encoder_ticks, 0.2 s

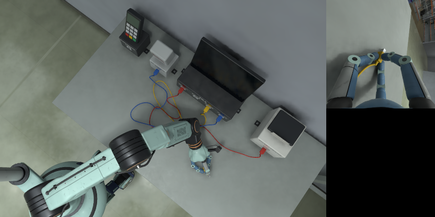R joints 24 57 85 116 -60 21, 413 -412 18, -37 -72 -59, -90 13 41, 10, tips 0 -14 145, 9 5 144, -12 9 145. Torso joints 308. Base. Camera 375 -227 1199, 12 12 -99, 61 -79 -2
2317,2701,3013,3367,1360,2288,10,0,-14,145,9,5,144,-12,9,145,308,0,0,2048

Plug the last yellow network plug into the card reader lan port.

2317,2701,3013,3367,1360,2288,0,0,-7,143,3,2,140,-5,1,141,308,0,0,2048
